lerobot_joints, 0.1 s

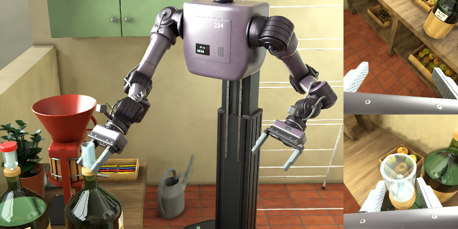R joints 43 3 -48 67 18 -58 -145, 746 -29 341, 82 -8 -57, -9 -100 0, 54. L joints -47 3 51 135 -65 -12 -138, 318 340 294, 75 -23 -62, -17 -97 15, 110. Torso joints 798. Base. Camera 1550 872 940, -75 -56 -35, -59 81 -1
{"right_j1.pos": 43.4, "right_j2.pos": 3.1, "right_j3.pos": -47.9, "right_j4.pos": 66.5, "right_j5.pos": 18.4, "right_j6.pos": -58.3, "right_j7.pos": -144.9, "right_grip.pos": 49, "left_j1.pos": -47.3, "left_j2.pos": 3.4, "left_j3.pos": 50.6, "left_j4.pos": 135.1, "left_j5.pos": -64.7, "left_j6.pos": -11.9, "left_j7.pos": -137.9, "left_grip.pos": 100, "t1.pos": 797.6, "forward.pos": 0.0, "left.pos": 0.0, "turn_left.pos": 0.0}

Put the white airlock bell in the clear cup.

{"right_j1.pos": 43.0, "right_j2.pos": 3.4, "right_j3.pos": -47.8, "right_j4.pos": 67.5, "right_j5.pos": 18.5, "right_j6.pos": -58.5, "right_j7.pos": -144.9, "right_grip.pos": 49, "left_j1.pos": -47.6, "left_j2.pos": 3.0, "left_j3.pos": 50.8, "left_j4.pos": 135.2, "left_j5.pos": -64.7, "left_j6.pos": -11.6, "left_j7.pos": -138.2, "left_grip.pos": 100, "t1.pos": 798.3, "forward.pos": 0.2, "left.pos": 0.1, "turn_left.pos": 0.0}
